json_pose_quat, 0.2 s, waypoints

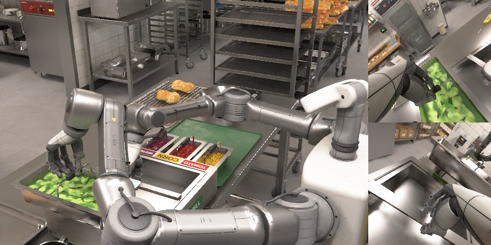R 650 151 115, -1 -11 -99, -7 99 -11, 18, tips 13 16 136, 27 50 129, 4 52 127, -11 35 102. L 678 358 277, -13 -1 -99, -99 -8 13, 8, tips 17 -39 135, 26 -64 132, 6 -64 131, -11 -77 131. Base. Camera -146 1050 921, 50 -75 -44, -84 -55 -2
{"right": {"position": [0.650, 0.151, 0.115], "rotation": [0.005, 0.036, -0.998, 0.053], "gripper": 0.018, "thumb": [0.013, 0.016, 0.136], "index": [0.027, 0.050, 0.129], "middle": [0.004, 0.052, 0.127], "ring": [-0.011, 0.035, 0.102]}, "left": {"position": [0.678, 0.358, 0.277], "rotation": [0.047, 0.733, -0.677, -0.045], "gripper": 0.008, "thumb": [0.017, -0.039, 0.135], "index": [0.026, -0.064, 0.132], "middle": [0.006, -0.064, 0.131], "ring": [-0.011, -0.077, 0.131]}, "base": [0.000, 0.000, 0.000]}

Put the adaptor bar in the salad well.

{"right": {"position": [0.650, 0.150, 0.107], "rotation": [0.004, 0.036, -0.998, 0.052], "gripper": 0.004, "thumb": [0.017, 0.041, 0.132], "index": [0.021, 0.041, 0.123], "middle": [0.006, 0.042, 0.121]}, "left": {"position": [0.677, 0.358, 0.280], "gripper": 0.000, "thumb": [0.022, -0.064, 0.125], "index": [0.024, -0.053, 0.128], "middle": [0.006, -0.053, 0.126]}}
